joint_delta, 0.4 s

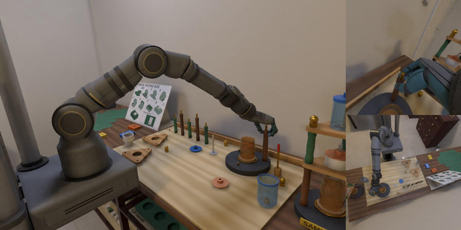R joints 27 52 8 74 -64 21 113, 653 -256 160, 46 12 -88, 29 -96 2, 15, tips 13 25 105, 18 53 105, 3 53 105. Torso joints 568. Base. Camera -94 -618 492, 60 74 -30, 76 -65 -8

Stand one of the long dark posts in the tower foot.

R537424527561529506452515t500491500i500509500m500510500 B500500500
